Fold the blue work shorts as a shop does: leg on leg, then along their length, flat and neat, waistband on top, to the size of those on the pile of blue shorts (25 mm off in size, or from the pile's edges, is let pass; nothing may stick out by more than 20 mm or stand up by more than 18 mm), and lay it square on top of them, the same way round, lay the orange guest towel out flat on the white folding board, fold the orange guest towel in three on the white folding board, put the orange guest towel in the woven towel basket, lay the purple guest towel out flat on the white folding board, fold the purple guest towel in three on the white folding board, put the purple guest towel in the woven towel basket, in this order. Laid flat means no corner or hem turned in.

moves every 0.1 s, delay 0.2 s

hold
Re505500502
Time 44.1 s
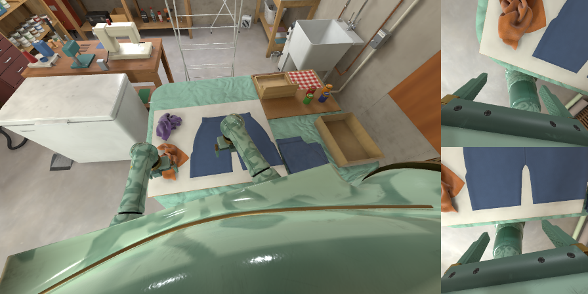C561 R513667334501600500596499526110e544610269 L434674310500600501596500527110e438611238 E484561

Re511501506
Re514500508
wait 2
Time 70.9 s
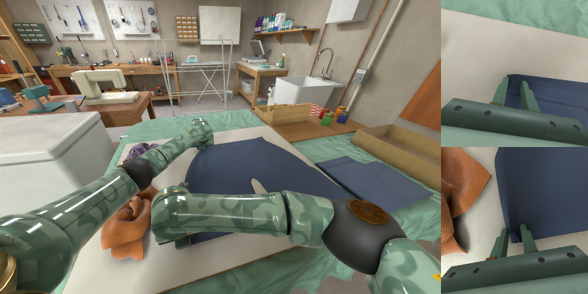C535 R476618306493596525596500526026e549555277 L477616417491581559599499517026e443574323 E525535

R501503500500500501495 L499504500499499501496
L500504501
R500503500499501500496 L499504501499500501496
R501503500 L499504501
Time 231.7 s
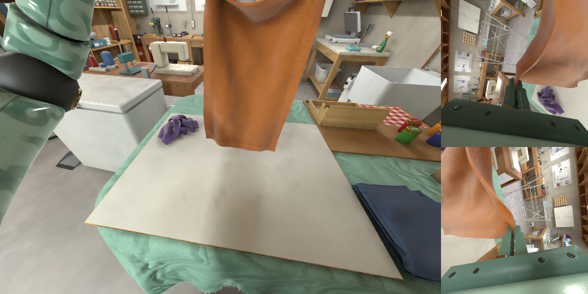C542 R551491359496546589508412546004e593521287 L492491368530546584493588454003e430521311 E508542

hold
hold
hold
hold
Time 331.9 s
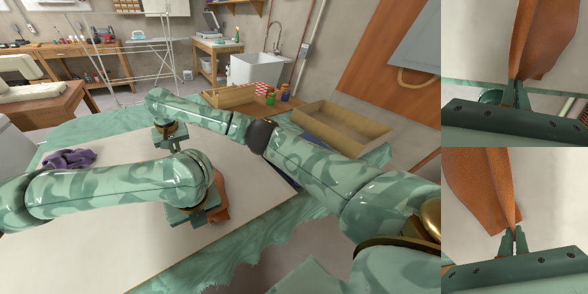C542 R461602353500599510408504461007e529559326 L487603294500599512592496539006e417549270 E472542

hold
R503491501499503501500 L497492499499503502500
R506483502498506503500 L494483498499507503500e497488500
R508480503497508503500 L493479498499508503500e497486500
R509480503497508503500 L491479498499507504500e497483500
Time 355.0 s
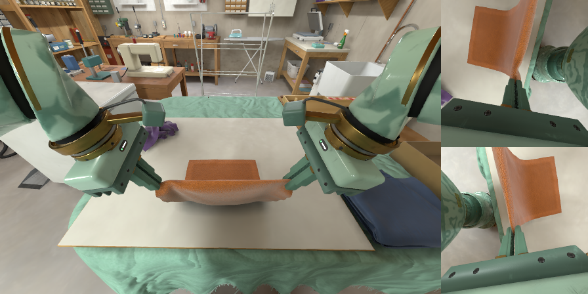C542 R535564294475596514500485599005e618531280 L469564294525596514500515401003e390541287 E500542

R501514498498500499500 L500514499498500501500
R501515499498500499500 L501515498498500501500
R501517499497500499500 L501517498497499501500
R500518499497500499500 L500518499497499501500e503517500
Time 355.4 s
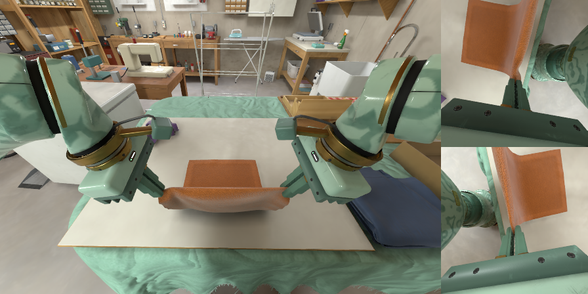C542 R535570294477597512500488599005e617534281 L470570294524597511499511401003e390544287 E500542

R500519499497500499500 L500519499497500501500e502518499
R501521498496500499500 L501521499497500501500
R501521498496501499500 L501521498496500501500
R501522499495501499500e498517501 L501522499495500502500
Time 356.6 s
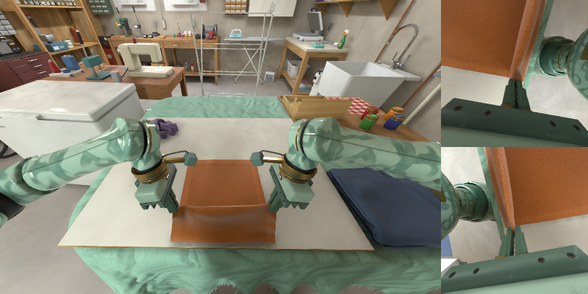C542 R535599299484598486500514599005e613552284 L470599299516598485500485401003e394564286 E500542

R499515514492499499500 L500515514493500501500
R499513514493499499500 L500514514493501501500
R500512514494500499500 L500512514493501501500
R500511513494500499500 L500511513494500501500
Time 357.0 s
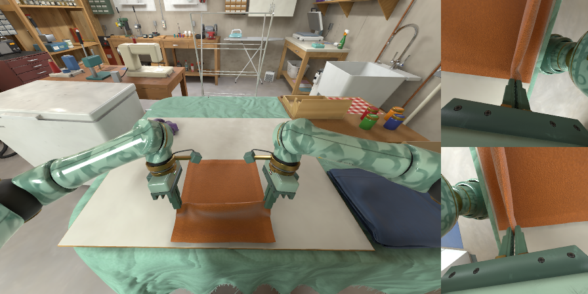C542 R535607305486595474500526596005e608556287 L470606305514595473500473404003e399569287 E500542

R500510512494500499500 L500510512495500501500
R500510511495500499500 L500510511495500501500
R500509510495500499500 L499509510496500501500
R500508508496500499500 L500508508496500501500
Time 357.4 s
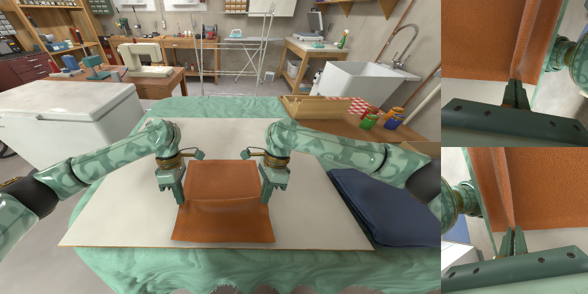C542 R535612311488593465500536593005e603558290 L470612311513593464500464407003e404570290 E500542

R500507506497500499500 L500507506496500501500
R500507506497500500500 L500507506497500501500
R500506506497500500500 L500506506497500501500
R500505505497500499500 L500505505497501500500
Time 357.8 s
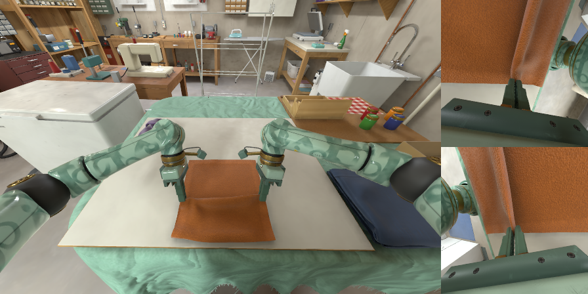C542 R535616315489591459500541591005e599560293 L470615315511590458500458409003e408571292 E500542

R500505504497499499500 L500505504498500500500
R500504504498499500500 L500505503498500501500
R500504503498500500500 L500504503
R500502502 L500502502499500500500
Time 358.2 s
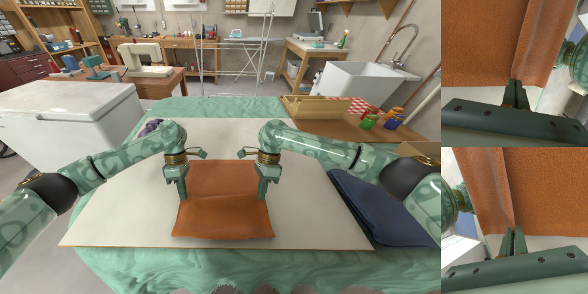C542 R535618317490589455500545589005e595561294 L470618317511589455500455411003e411571293 E500542

hold
hold
hold
R500500499499500500510 L500499499500500500510
R500500499499500500504 L500499499500500500505
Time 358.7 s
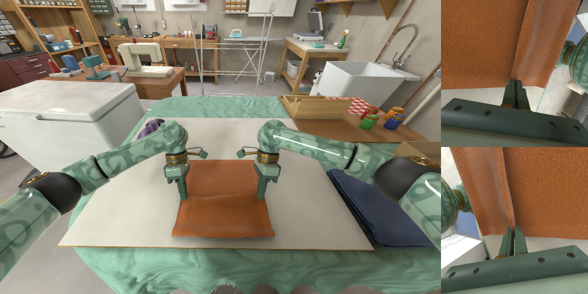C542 R535619318490588454500546589005e594562295 L470619318510588453500453412003e412571294 E500542

hold
R500499499 L500500499
R500499499500500500507 L500500499500500500508
hold
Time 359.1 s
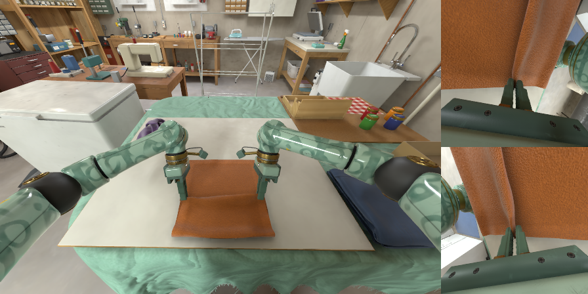C542 R535619318490588453500547588008e593562295 L470619318510588453500453412007e412571293 E500542

hold
hold
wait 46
R500500499500500500507 L500499499500500500507
hold
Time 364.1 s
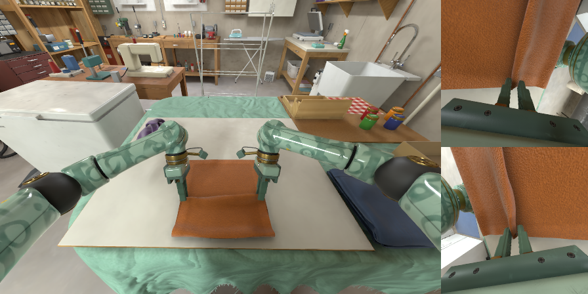C542 R535619318490588453500547588015e593562295 L470619318510588453500453412015e412571293 E500542

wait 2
R500499500 L500500500
R500499501501500500500 L500500501
R500499503 L500499503501500500500
R500499505501500500500 L500498505
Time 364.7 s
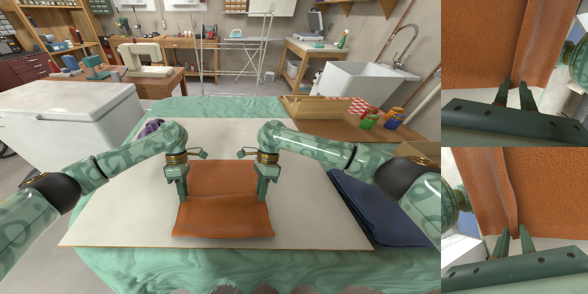C542 R535619318490588453500547588022e593562295 L470619318510588453500453412022e412571293 E500542

R500499507502500500500 L500499507501500500500
R500498509 L500499509502500500500
R500497510501500500500 L500498510
R500498510501500500500 L500497509501500500500
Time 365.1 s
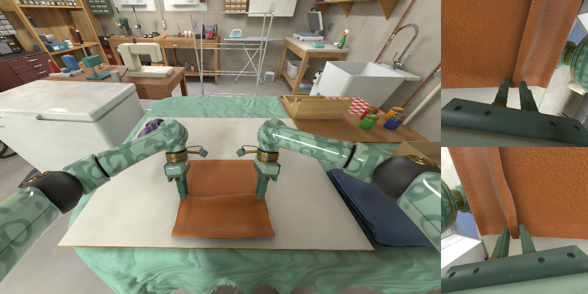C542 R535619320490589455500545589022e593561295 L470619320511588454500454411022e413571294 E500542

R500498510502500500503 L500497509502500500503
R500495510504500500500 L500496510504500500500
R499493510506500500500 L500493511506500500500e502501500
R500490510507500501500 L500490511507500499500
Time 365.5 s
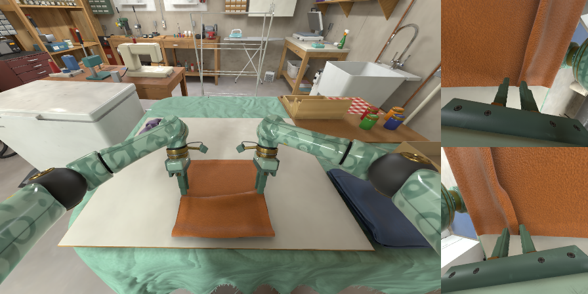C542 R535619325490589456500544590025e590561296 L470618325510589456500456410025e415570295 E500542

R500488511507501501503 L500489510507500499503
R500487512507501501500 L500487512507500500500
R500488512507500500500 L500487512507500500500
R500490512507500500500 L500490512507500499500
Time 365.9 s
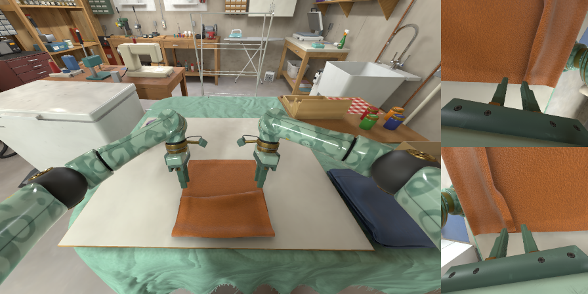C542 R535615330489593465500535594028e591559297 L470614330511593465500465406028e415569296 E500542

R500493513507500501504 L500494513507499499504
R500496514506500501500 L500497514506499499500
R500499514505500501500 L500499515505500500500
R500500515505500501500 L500499515505500500500
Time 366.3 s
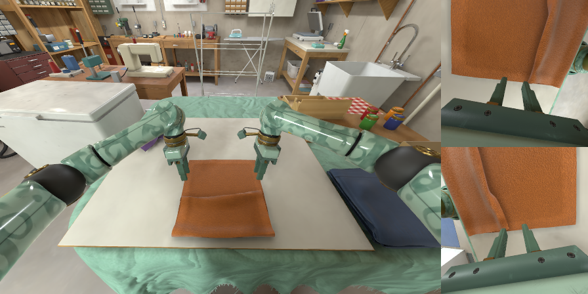C542 R535611335488596474500526597032e592557297 L470610335512596474500474403032e415568296 E500542

R500500516505501501503 L500499516505500499503
R499499517505501501500 L500500516505500499500
R499499517506500501500 L500500517505500499500
R500500518506500501500 L500499518506500499500
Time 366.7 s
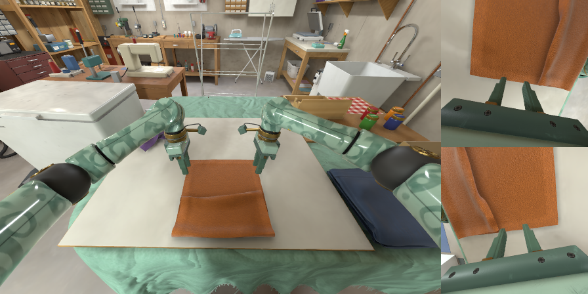C542 R536610343486598483500518598035e590557298 L470610343513598482500482402035e418568297 E500542

R500500518505500501503 L501499518506500499503
R500499519505500501500 L500500519505500499500
R500499519505500500500 L499500519505500499500
R500499511504500500500 L500499511
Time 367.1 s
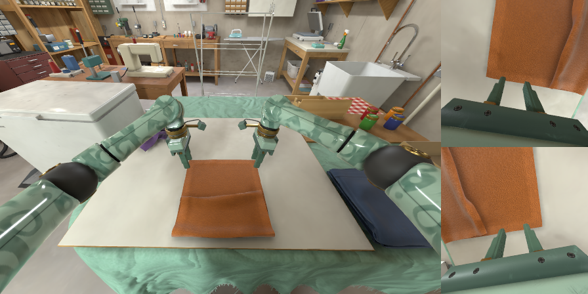C542 R535610351485598490500510599038e587558299 L470610351515598490500490400038e421568298 E500542

R500499503 L500499503
hold
hold
L500499496501499500500
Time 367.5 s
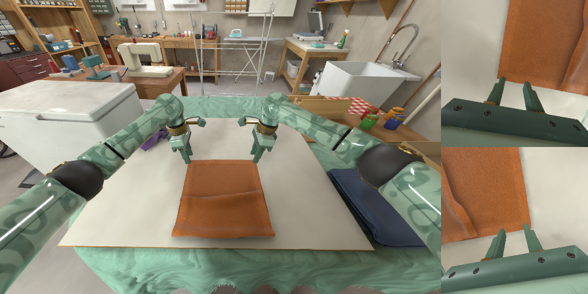C542 R535610356485599495500505600038e585558299 L470610356516599494499494400038e424568299 E500542

L501499492
L502499490501500501500
L502500490501500501500
L502500488501500501500
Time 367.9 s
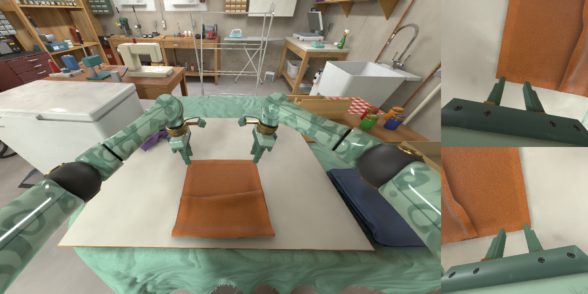C542 R535610356485599495500505600038e585558299 L471610355516599495500495400038e422569298 E500542

L502500485502500501500
L503499483502500501500e491508494
L503499481502500501500
L504500479502501501500
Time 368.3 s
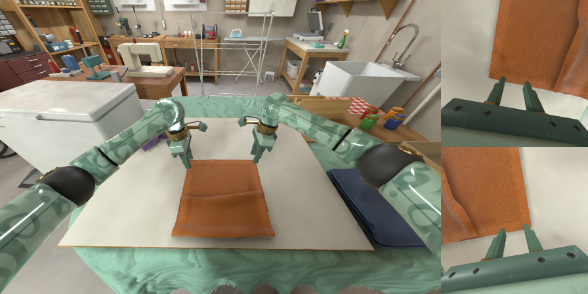C542 R535610356485599495500505600038e585558299 L471610350514599497500497400038e418570296 E500542

L504500477502500501500
L504499475502500502500
L504499474503500502500
L505499473503500502500
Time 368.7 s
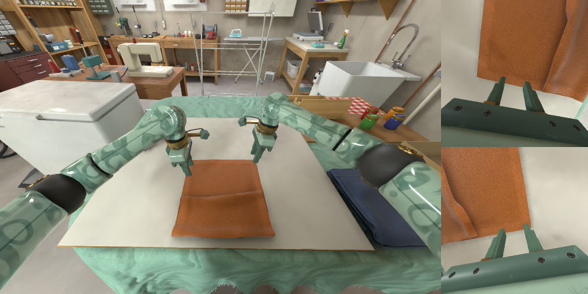C542 R535610356485599495500505600038e585558299 L473610342512599501500501400038e413573293 E500542

L505500473503500502497
L505502472503500502500
L505503471503500502500e495505495
L505506472502500502500
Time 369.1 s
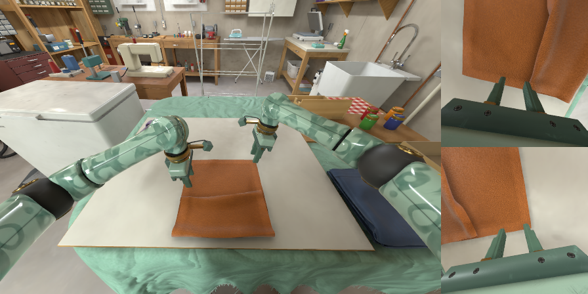C542 R535610356485599495500505600038e585558299 L475610329509599507500507400036e409573291 E500542

L504509475502500501500
L503509480502500501500
L502510485502500501500
L502510491
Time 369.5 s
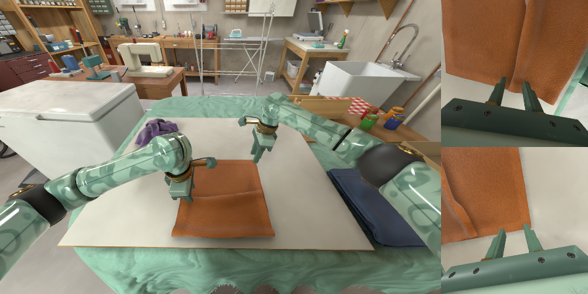C542 R535610356485599495500505600038e585558299 L477612318507599511500511401035e407576289 E500542

L501510494
L500510496
L500509498
L500509498
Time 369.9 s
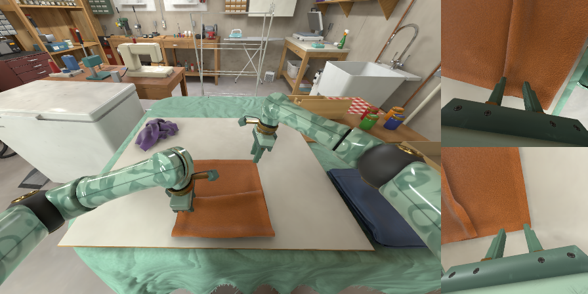C542 R535610356485599495500505600038e585558299 L478617312506599514500514401035e406579287 E500542

L500508498
L500505497501500501497
L500502495500500501490
L500501495500500500500
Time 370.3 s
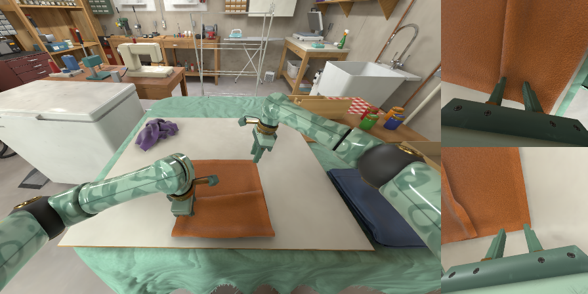C542 R535610356485599495500505600038e585558299 L478621311506599514500514401035e406581285 E500542

L500502495500500500510
L500501493
L500501492
L500502492
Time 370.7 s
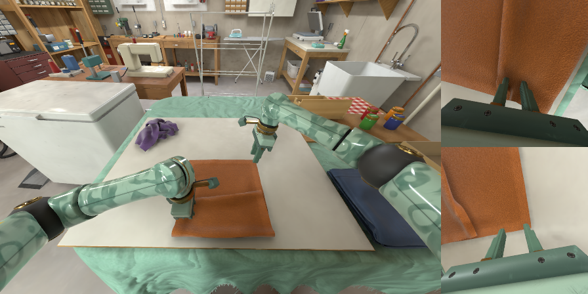C542 R535610356485599495500505600038e585558299 L478621310505599514500514401025e406581285 E500542

L500502492e499505496
L500502492
L500502492
L500502493
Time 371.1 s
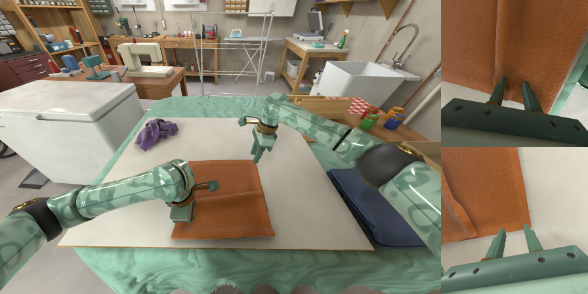C542 R535610356485599495500505600038e585558299 L478621307505599515500515401033e406582284 E500542

L500502493
hold
hold
L499502497
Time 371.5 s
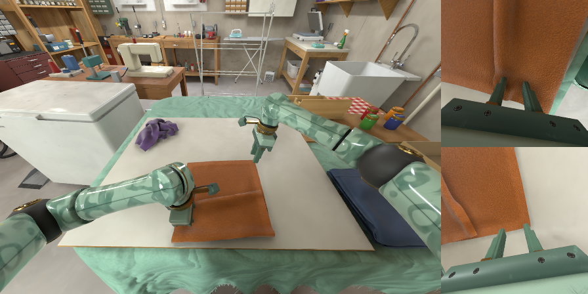C542 R535610356485599495500505600038e585558299 L478621305505599514500514401033e406582284 E500542

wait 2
L500502500
L500502502
L500501504
L500502506
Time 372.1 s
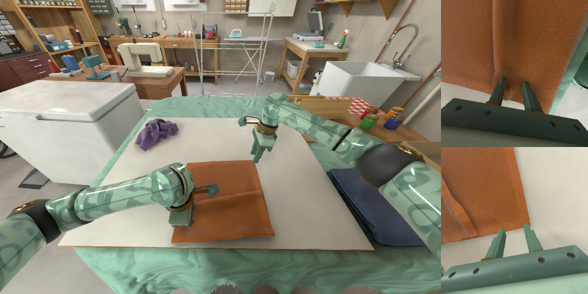C542 R535610356485599495500505600038e585558299 L478621305505599514500514401034e406582284 E500542

L500502507501500500497
L500501507501500500509
L500502507
L500502507
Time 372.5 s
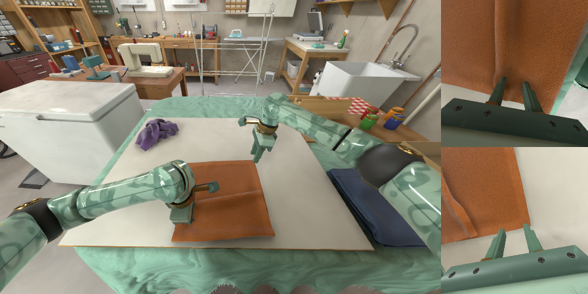C542 R535610356485599495500505600038e585558299 L478621307505599513500513401032e406582284 E500542

L500501507
L500501507
L499498505
L499493503
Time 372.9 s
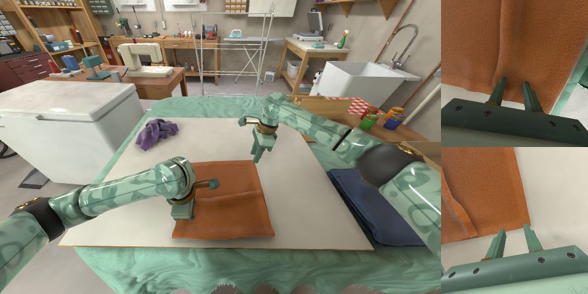C542 R535610356485599495500505600038e585558300 L478621309505599513500513401035e407582285 E500542

L499491502
L500490502
L500489502
L499489503499500499500
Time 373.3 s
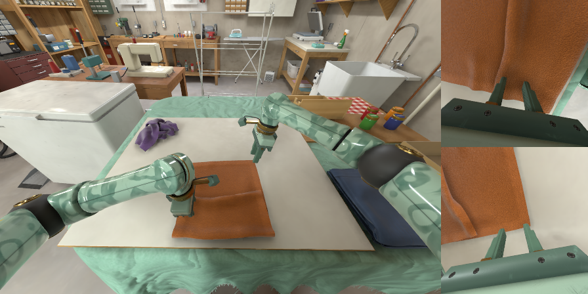C542 R535610356485599495500505600038e585558299 L478619311505599514500514401034e406580286 E500542

L498488507498500498500
L496487511498500498500
L494487517497500498500e499494502
L493488520497500498503e500496502
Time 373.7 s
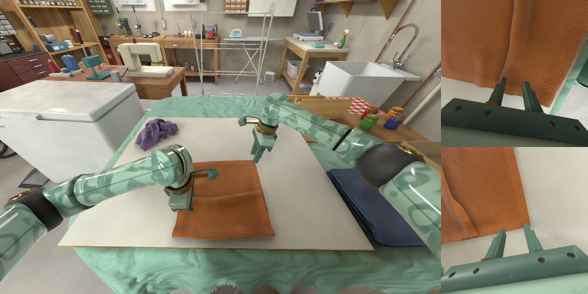C542 R535610356485599495500505600038e585558299 L477614313506599512500512401034e406577288 E500542

L494491522498500498500
L495494523498500498500
L496496522497500498500
L497498521497500499500
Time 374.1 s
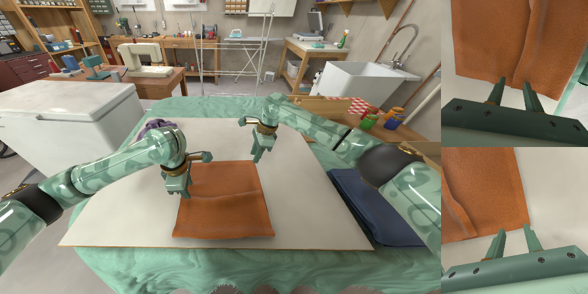C542 R535610356485599495500505600038e585558299 L475609321509599508500508400037e406574289 E500542

L497499522497500499500
L497500522497500499500
L498500523498500498500
L497500524498500498500
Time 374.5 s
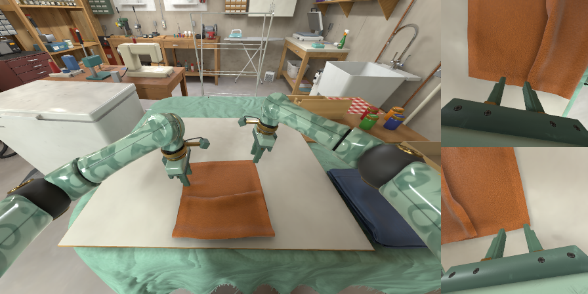C542 R535610356485599495500505600038e585558299 L473609332512599503500503400037e408573291 E500542

L497500525498500499500
L497500526498500499500
L497501527497500499500e520498508
L497501525497500499500
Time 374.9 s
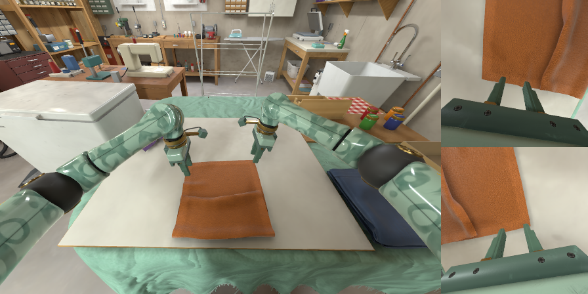C542 R535610356485599495500505600038e585558299 L472609342514599498500498400037e414571294 E500542

L498501514
L499499504
hold
hold
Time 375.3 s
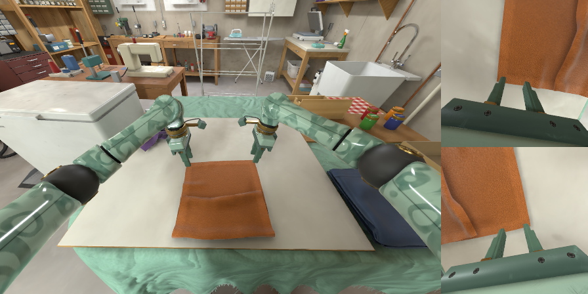C542 R535610356485599495500505600038e585558299 L471609352516599494500494400037e421569297 E500542

R500502502 L500502503
R499504504499500500500 L499503506
R499505507 L498505508
R499507509 L498507510500500500500
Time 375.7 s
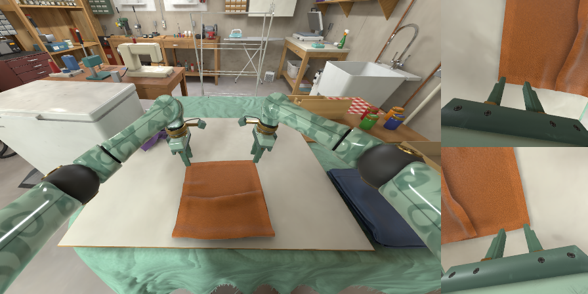C542 R536610357485599495500505600038e585558299 L471610353516599495500495400037e422570298 E500542

R499511509 L498511511499500500500
R499513508500500500500 L499513510
R500514505 L499515506
R500515502500500500500 L499515502500500500500
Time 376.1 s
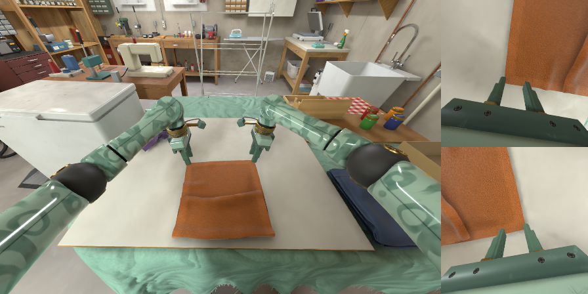C542 R535614360485599494500506600038e579559301 L470613357516599493500493400037e426569299 E500542

R500514500 L499514500
R500511500 L500512500
R500509500 L500510499
R500507499 L501507499
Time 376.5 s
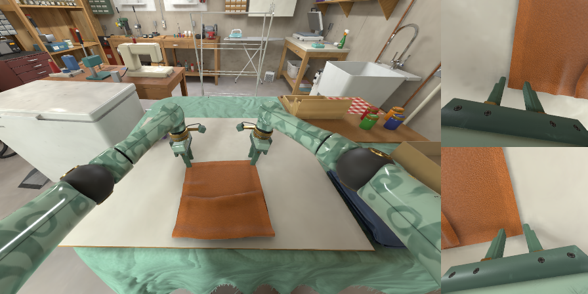C542 R535620362484599493500507600038e576562301 L470619359516598493500493400037e429571298 E500542

hold
hold
hold
R500500499500500500495 L500501499500500500496
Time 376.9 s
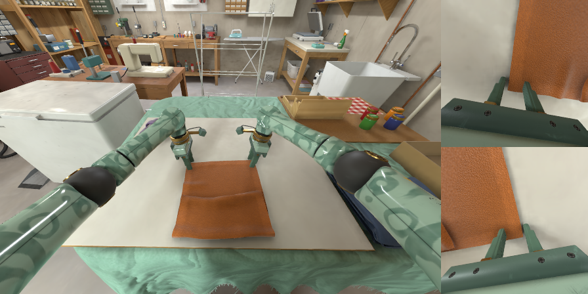C542 R535624362484599494500506600038e575563301 L470623359516599493500493400037e429572298 E500542

R500500498500500500490 L500501498500500500490
L500501497
R500501498500500500492 L500501498500500500493
L500501497
R500501498500500500496 L500502497500500500494
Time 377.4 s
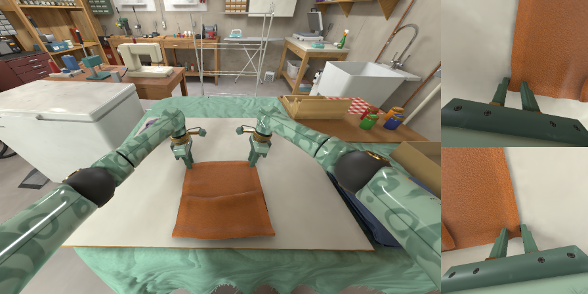C542 R535624361484599494500507600027e575563300 L470623359516599493500493400027e429573298 E500542

hold
R500501498500500500494 L500502498500500500493
R501501497 L500501497
R501501498500500500497 L499502497499500500496
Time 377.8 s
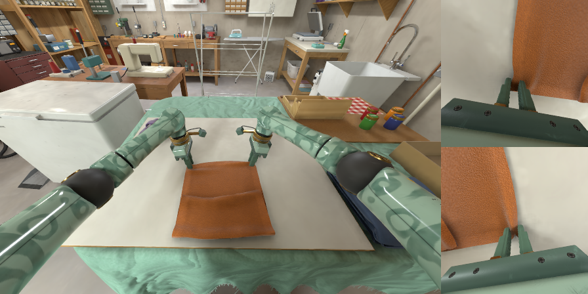C542 R535624361484599493500507600016e576563300 L470623358516599494500493400016e428573298 E500542

R500501498 L499502497
R500502498 L499502498
R500501497 L499502497
L499503496
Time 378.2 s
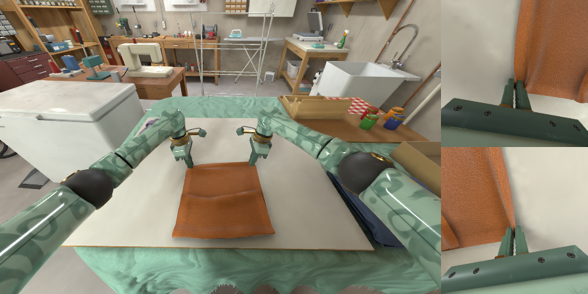C542 R535623360484599494500507600006e577564300 L470623358516598493500493400006e428573297 E500542

hold
L499502498
hold
hold
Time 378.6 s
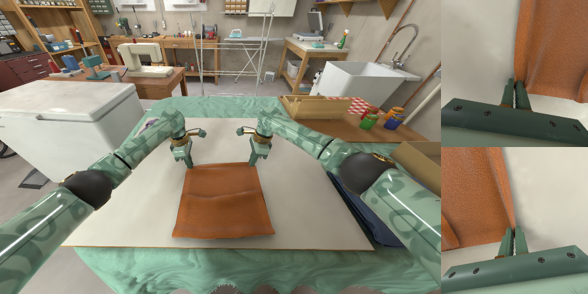C542 R535623359484599494500506600006e578564300 L470623357516598493500493400006e427574297 E500542

R501498498 L499499498500500501500
R501494498 L499495498
R501491498501500500500 L500492498501500500500
R501490498 L500490499
R501489498501501500500 L499489499501500500500
R500489498501500500500 L500489499501500500500
